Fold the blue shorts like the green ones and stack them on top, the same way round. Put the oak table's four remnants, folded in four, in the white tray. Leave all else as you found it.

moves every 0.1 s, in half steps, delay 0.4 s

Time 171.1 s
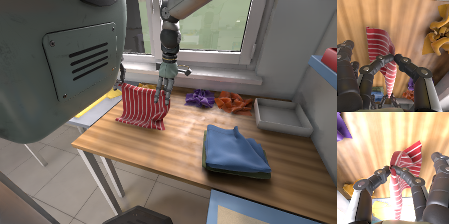C535 R495583408490599503463500407000t500489646i523577645m500505648r477589640e552474363 L438574432510599495537501593000t500511645i523422645m500495647r477423645e367468416

hold
hold
hold
R501500499
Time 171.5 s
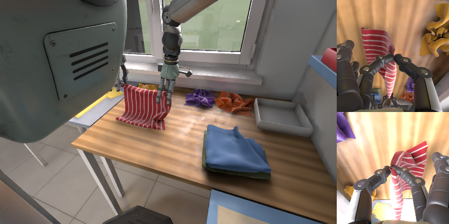C535 R496585411491599504463500407000t500489646i523577645m500505648r477589640e551476364 L439577434510599496537501593000t500511645i523422645m500495647r477423645e369470417

R501500499
R501498499
hold
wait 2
R504488504 L503490506
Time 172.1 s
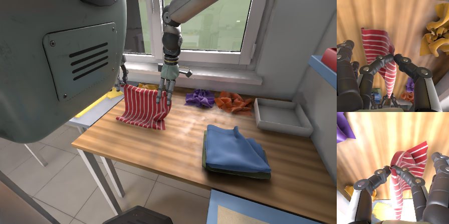C535 R497585412491599504463500407000t500489646i523577645m500505648r477589640e551476364 L439577434510599496537500593000t500511645i523422645m500495647r477423645e369470417

R506476511 L506480511
R510466521e490474504 L510474521
R513464527e490476504 L513472527
R516472530e489486506 L514478531
R516484530 L514486531
R514494531 L514494531e531496506
